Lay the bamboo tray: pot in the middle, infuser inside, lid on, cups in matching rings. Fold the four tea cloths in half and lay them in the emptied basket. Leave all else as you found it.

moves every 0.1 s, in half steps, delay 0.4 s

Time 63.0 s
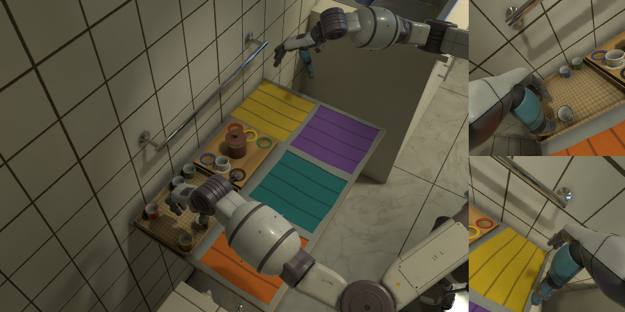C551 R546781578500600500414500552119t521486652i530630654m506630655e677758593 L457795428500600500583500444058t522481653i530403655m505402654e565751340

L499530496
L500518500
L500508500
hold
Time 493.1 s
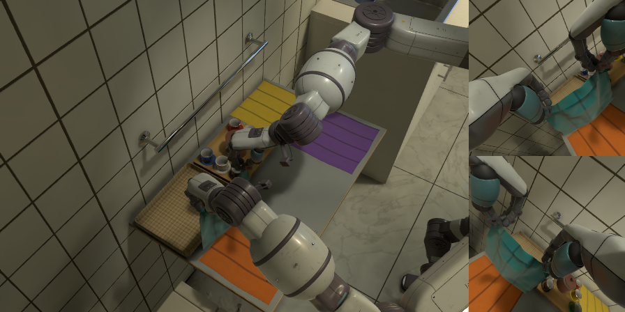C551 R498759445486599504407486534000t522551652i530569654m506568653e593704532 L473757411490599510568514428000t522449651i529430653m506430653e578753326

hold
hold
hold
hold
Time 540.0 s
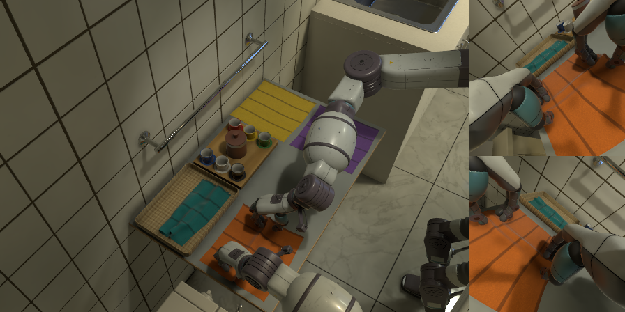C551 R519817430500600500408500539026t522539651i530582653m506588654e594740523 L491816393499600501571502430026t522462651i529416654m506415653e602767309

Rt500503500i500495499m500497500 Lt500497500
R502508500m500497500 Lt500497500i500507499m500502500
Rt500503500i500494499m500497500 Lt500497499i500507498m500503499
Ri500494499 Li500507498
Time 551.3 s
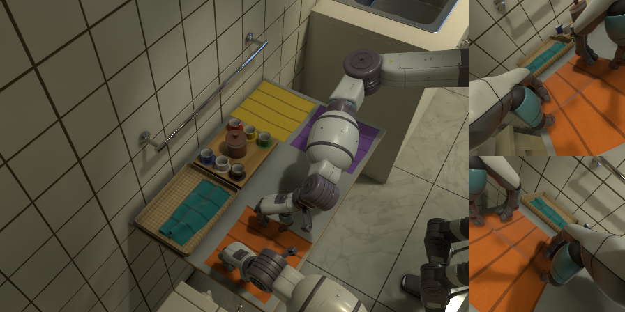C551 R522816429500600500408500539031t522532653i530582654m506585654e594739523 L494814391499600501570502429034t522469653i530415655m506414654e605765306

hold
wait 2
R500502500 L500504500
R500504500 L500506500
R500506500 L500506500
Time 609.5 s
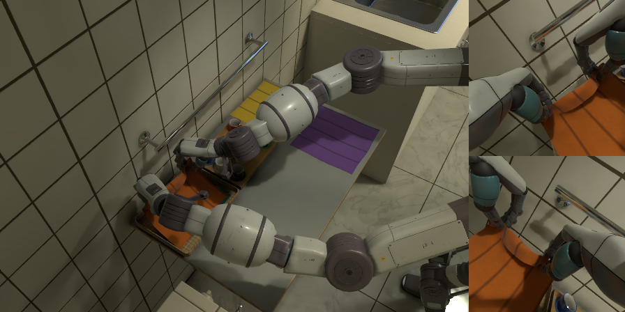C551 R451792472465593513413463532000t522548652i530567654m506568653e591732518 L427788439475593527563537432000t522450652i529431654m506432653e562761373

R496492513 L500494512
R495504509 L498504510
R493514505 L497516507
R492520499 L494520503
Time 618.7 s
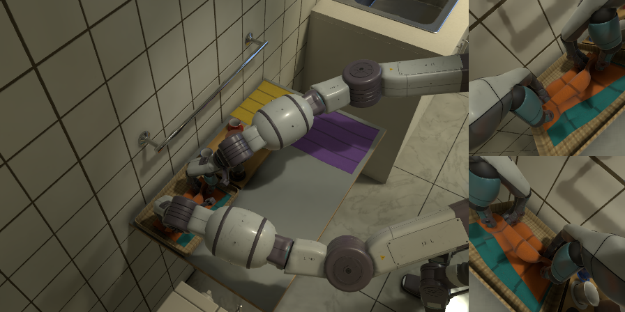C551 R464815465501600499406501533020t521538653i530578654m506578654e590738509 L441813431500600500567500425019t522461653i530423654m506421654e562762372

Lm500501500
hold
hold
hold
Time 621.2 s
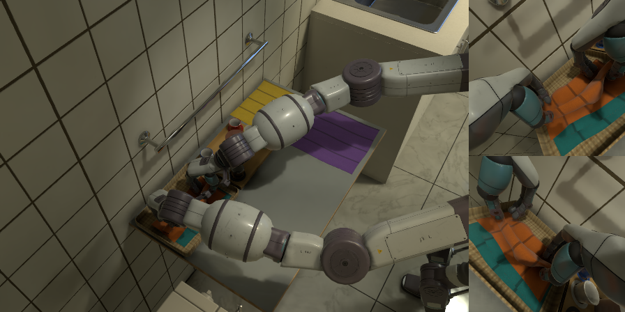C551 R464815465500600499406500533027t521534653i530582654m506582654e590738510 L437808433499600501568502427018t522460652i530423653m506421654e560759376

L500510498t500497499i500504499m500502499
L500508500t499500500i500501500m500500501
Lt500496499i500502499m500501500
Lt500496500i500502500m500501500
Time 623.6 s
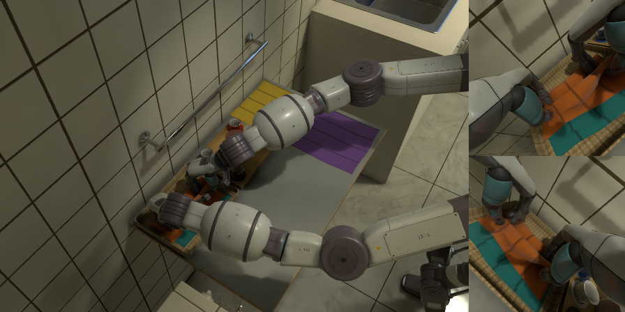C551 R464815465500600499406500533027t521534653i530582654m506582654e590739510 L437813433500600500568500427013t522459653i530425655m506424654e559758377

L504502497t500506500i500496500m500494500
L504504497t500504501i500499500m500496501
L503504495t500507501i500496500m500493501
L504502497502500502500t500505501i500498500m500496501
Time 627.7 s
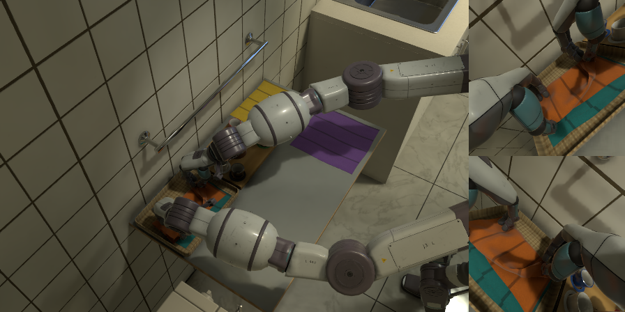C551 R459812469500600500405500532009t522546652i530574654m506577654e589736505 L442814430500600500568500427062t521484653i530401654m506401654e563762370

Li500504500
R500500502 Lt500497500
L500502500m500502500
hold
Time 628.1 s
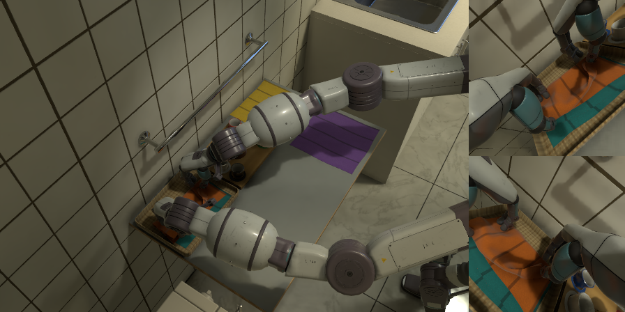C551 R459813469500600500405500532017t521539653i530576654m506577654e589737504 L442814430500600500568500427052t522477653i530405654m506404654e563762370

Lt500501500
hold
hold
R500502500501500504500
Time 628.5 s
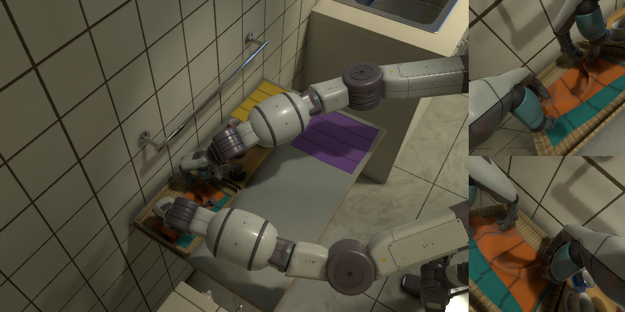C551 R459813469500600500405500532017t521539653i530577654m506577654e589737504 L442814430500600500568500427046t522473653i530408654m506406654e562762370

R502504500503500510500 Lt500501500
R502508500506502513500
R504508497506500515500
R504508497504500514500
R504506497504500512500
R504504497 Li500499500
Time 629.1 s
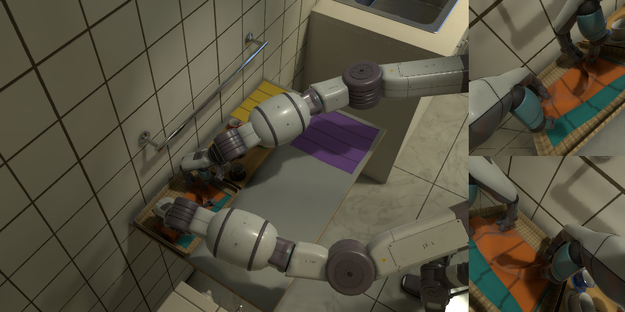C551 R459813469497600501405497532017t521539653i530577654m506577654e590737507 L442814430500600500568500427046t522474653i530408654m506407654e563762370

R505504495
R505504495
R509504493t501498500i500501500m500501500
R511504492498500498500t501497501
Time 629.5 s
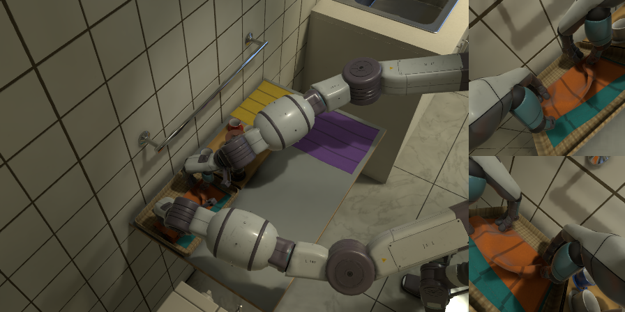C551 R459814469487599505406486532017t521539653i530577654m506577654e591739512 L442814430500600500568500427047t522475653i530409654m506407654e563762370

R511504492t501496501i500501500 Lt500501500
R507504495499500492500t501494501i500502500m500502500
R503506495496500486500i500501500m500501500
R500506498494500485500t500490501i500504500m500504500
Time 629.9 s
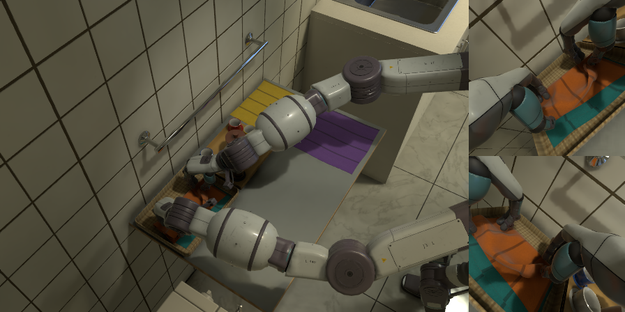C551 R460814468486599505406485532016t521541653i530577654m506577654e591739514 L442814430500600500568500427047t522475653i530408654m506407654e563762370

R500506498493500483500t500491501
R502506498496500488500t500490501
hold
hold
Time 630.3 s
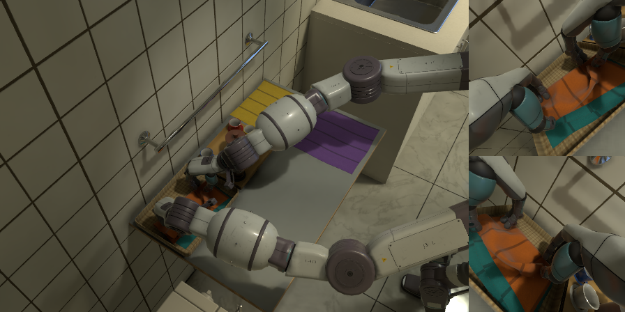C551 R462815467491600503406491532020t522539653i530579654m506579654e591738513 L442814430500600500568500427048t522475653i530408654m506407654e563762370

R500504500500500500500
hold
Rt500497501
R500504500500500502500t500496501i500501500m500501500
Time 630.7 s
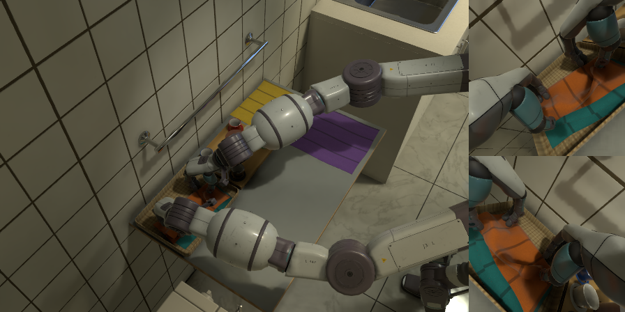C551 R463815466499600500405499533029t521533653i530582654m506582654e590738509 L442814430500600500568500427048t522475653i530408654m506407654e563762370

R500502500503498508500
R500502500504498512500
R498502500504496514500
R496502503504494514500t500500501
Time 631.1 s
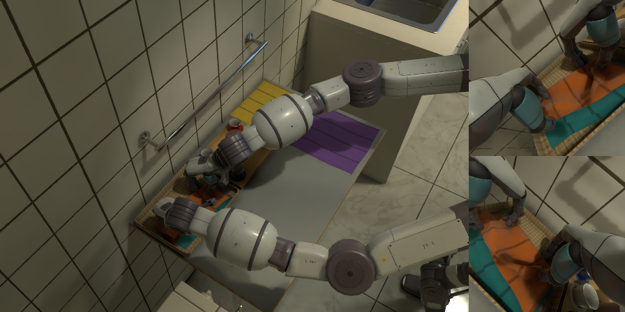C551 R463815466499600500405499533030t522532653i530582654m506582654e590738509 L442814430500600500568500427048t522475653i530408654m506407654e563762370

R496504503504494514500t500502500
R495504505504494516500t500505499i500498500m500498500
R495504507504492516500t500507498m500499500
R495504507504490516500t500503499i500500501
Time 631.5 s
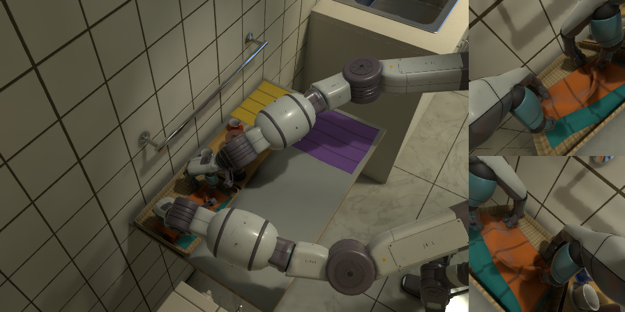C551 R462814466491600503405491530033t522530654i530583654m506583654e591738513 L442814430500600500568500427048t522475653i530408654m506407654e563762370

R495504507504490516500t500503500i500498500m500498500
R497502505504492514500m500499500
R495502505502492512500t500498500 Lm500500501
R495504507501490508500t500501500i500496500m500497500
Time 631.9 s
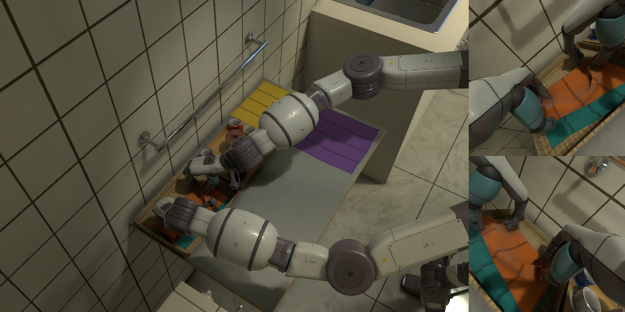C551 R461814467481598505405480525027t522534653i530581654m506582654e592739518 L442814430500600500568500427048t522475653i530408654m506407654e563762370

R495504507501490504500i500499500m500499500
R495504505500492502500t500503500i500498500
R495504505500494502500t499498501m500500501
R497504505500496502500t499501500i500497500m500496500
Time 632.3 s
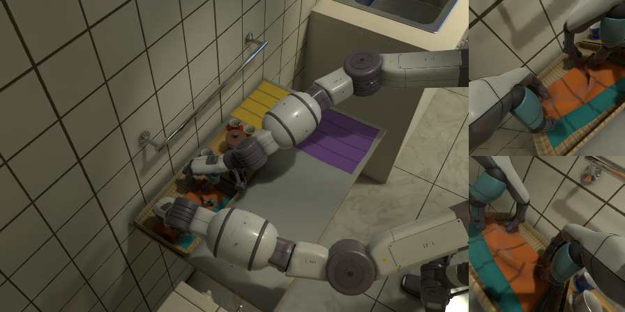C551 R460813468472596505406472518024t522536653i530580654m506581654e593739523 L442814430500600500568500427048t522475653i530408654m506407654e563762370

R496502503500496500500t499503501
Rt499501500i500499500m500499500
Rt500505499i500496499m500498499
R498504502t500501500i500499500m500499500
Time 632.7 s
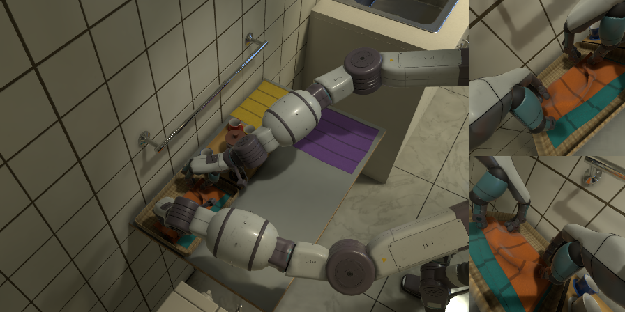C551 R459813469470595504405470513020t522538653i530577655m506579655e594739525 L442814430500600500568500427048t522475653i530408654m506407654e563762370

Rt500503500i500498500
Rt500506499i500497499m500498500
Rt499499500i500501500m500499500
R498502500499500496500m500501500
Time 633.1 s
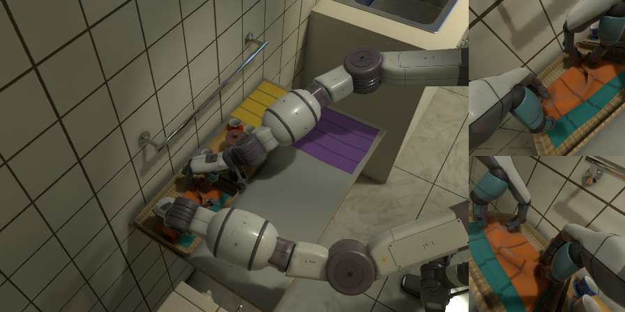C551 R459814469471596504405471512013t522541653i530574654m506576654e594739525 L442814430500600500568500427048t522475653i530408654m506407655e563762370

R496502501498500488500t499495501i500504501
R494504501497500482500t500495501m500502500
R494504499496500476500i500502500
R494504499496500474500m500501500
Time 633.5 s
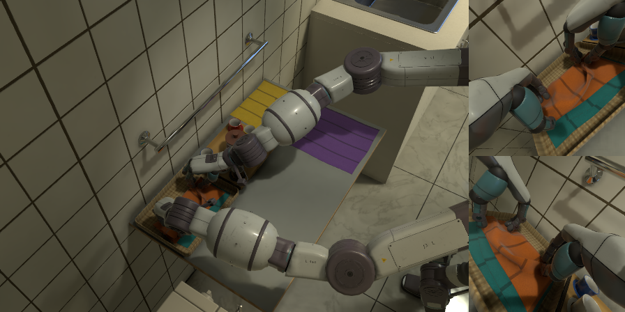C551 R459814469471596504405471512009t522544652i530573654m506574654e594739525 L442814430500600500568500427048t522475653i530408654m506407654e563762370

R494504499496500474500t499495501
R496504501499500478500t499495501
R496504501499500482500
R498502498498500488500
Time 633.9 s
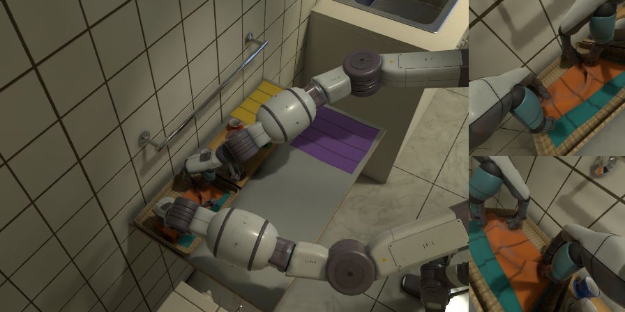C551 R458814469485599502402485512014t522542653i530576654m506576654e592737520 L442814430500600500568500427048t522475653i530408654m506407654e563762370

Rt500497501
hold
R498502502
hold
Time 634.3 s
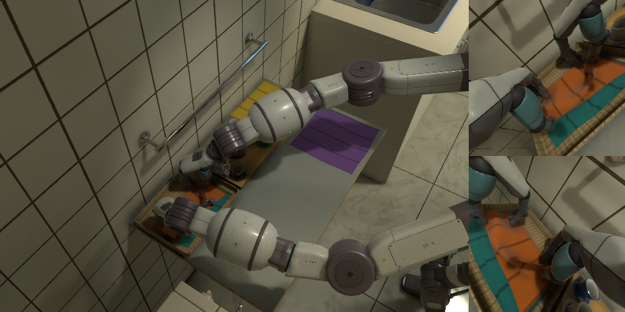C551 R458815469500600500401500512017t521539653i530577654m506577654e590736508 L442814430500600500568500427048t522475653i530408654m506407654e563762370

Rt500499500
hold
R500504500499500496500t500500499
R498504500499498492500
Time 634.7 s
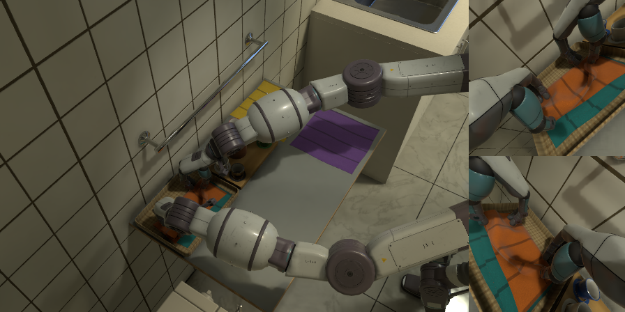C551 R458815469501600500401501512018t521538654i530577654m506577654e589736506 L442814430500600500568500427048t522475653i530408654m506407654e563762370

R496506499501498490500
R498504500501500490500t500498500
R500502498t500502500i500499500m500499500
R498504500500500498500t500506499i500496499m500498499
Rt501511498i500494498m500497499
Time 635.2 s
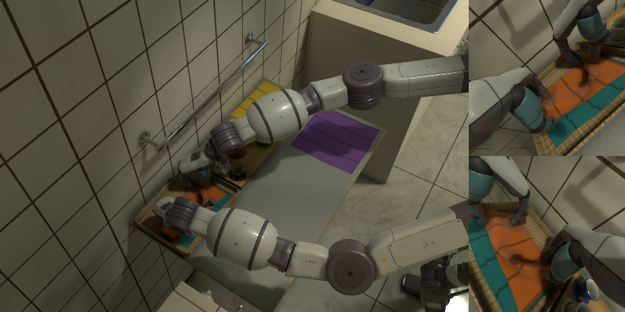C551 R458815469504600499401504512018t522538653i530577654m506577654e589736503 L442814430500600500568500427048t522475653i530408654m506407654e563762370

Rt501509498
Rt500505499
Rt500499500i500500501
Rt500497501i500502501m500500501
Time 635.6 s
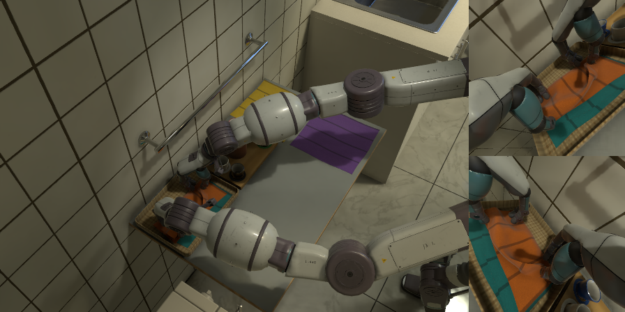C551 R458815469509600499401509512017t521539653i530576654m506576654e588736495 L442814430500600500568500427048t522475653i530408654m506407655e563762370

Rt500496501
Ri500502501
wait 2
R502504500500502502500t500498501
R504504499500504502500t500496501i500503500m500503500
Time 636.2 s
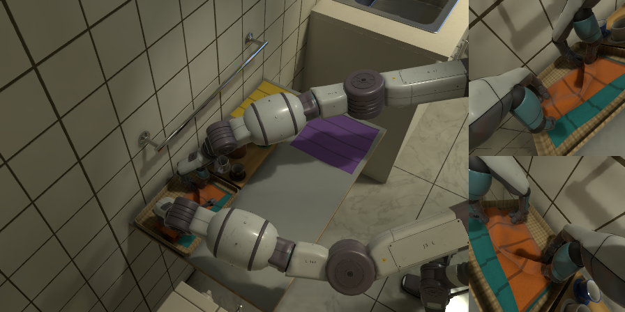C551 R458815469509600499401509511008t522544652i530573654m506574654e588736494 L442814430500600500568500427048t522475653i530408654m506407654e563762370

R506504499500506502500t500495501i500504500
R506504499501506504500i500504500m500503500
R506504499501506504500t500493501i500506501m500503500
R504504501500506502500t500493501i500505501
R504504499500506502500t500491501i500506501m500503500
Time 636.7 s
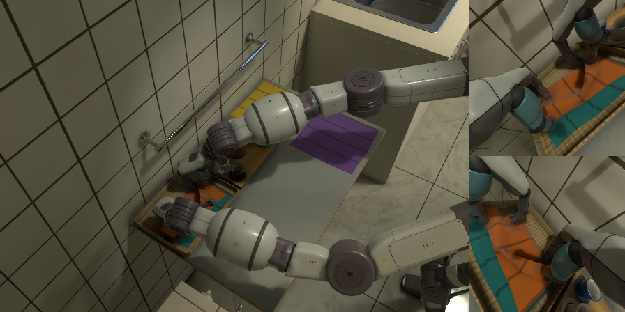C551 R458815469508600499401508513010t522543652i530573654m506574654e589736497 L442814430500600500568500427048t522475653i530408654m506407654e563762370

R506506497500504502500t500492501i500502500
R506506499500504502500t500491501i500502500m500503500
R506506499500506502500t500492501
R506506499500506502500t499491501i500502500m500504500
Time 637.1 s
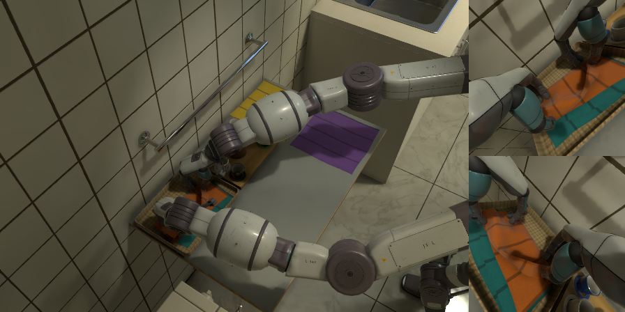C551 R459815469505600499402506517019t522539653i530579655m506578654e589736503 L442814430500600500568500427048t522475653i530408654m506407654e563762370

R506506499500506502500t499492501
R506506499t499491501i500503500m500503500
R504506497500504500500i500502500
R504506499502506500500t499491500i500503500m500503500
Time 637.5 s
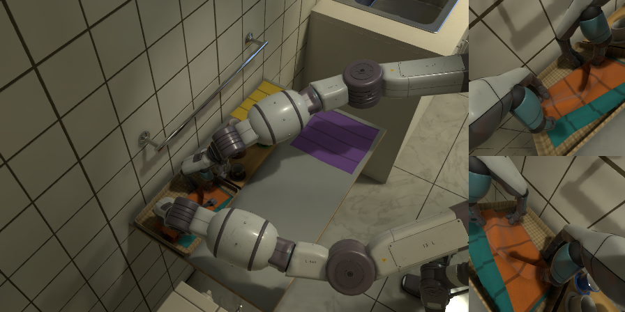C551 R460815468504600499402504521028t522533653i530582655m505581654e589736506 L442814430500600500568500427048t522475653i530408654m506407654e563762370

R504506499502506500500
hold
hold
Rt500497501
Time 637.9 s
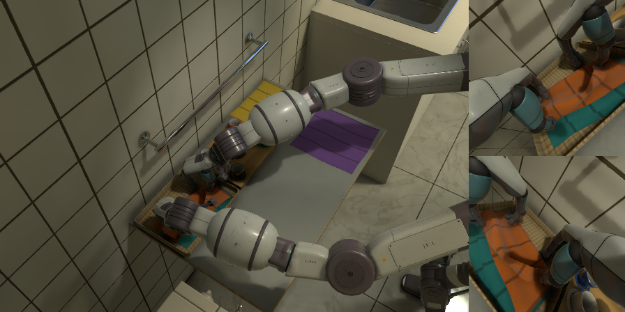C551 R461815468503600499403503524036t522529653i530585655m505585654e589735507 L442814430500600500568500427048t522475653i530408654m506407654e563762370

Rt500498501
Rt499499501
hold
Rt499499500
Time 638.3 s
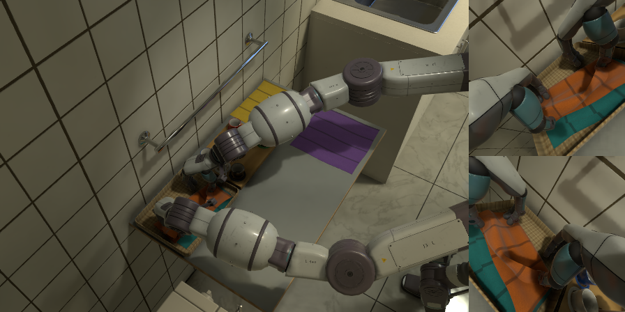C551 R462815468503600499404503527041t521525653i530587655m505587654e589735507 L442814430500600500568500427048t522475653i530408654m506407654e563762370

R500506500t499499500
Rt499500500
R498504502
R494504503t500501500
R489506506
R485506506t500502500
R483504509
R483504509t500503500
R483506509
